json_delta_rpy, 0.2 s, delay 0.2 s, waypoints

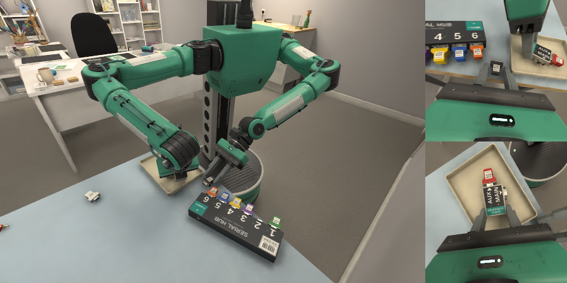R 425 -520 823, -50 9 -86, 18 98 0, 44. L 494 -424 818, 14 -80 -58, -98 -18 0, 34. Camera 871 -667 1300, -67 43 -60, 52 86 3

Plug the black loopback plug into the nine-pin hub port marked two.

{"right": {"position": {"x": 0.0, "y": 0.0, "z": -0.7}, "rotation": {"roll": 0.2, "pitch": -0.3, "yaw": 0.5}, "grip": 0.31}, "left": {"position": {"x": 0.2, "y": 0.0, "z": 0.0}, "rotation": {"roll": -0.5, "pitch": -0.4, "yaw": 0.0}, "grip": 0.02}}
